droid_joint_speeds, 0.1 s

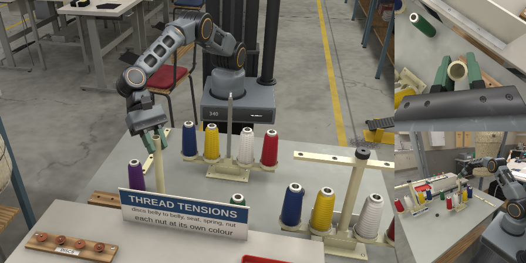R joints 24 48 59 47 59 97, 703 -156 1010, 55 44 -71, 63 -78 0, 23. Torso joints 462. Camera 1496 58 1566, -84 -11 -53, -12 99 -2

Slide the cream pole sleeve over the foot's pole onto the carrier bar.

[-0.08, -0.64, 0.38, -0.11, 0.23, 0.17, 0.84, 0.000]
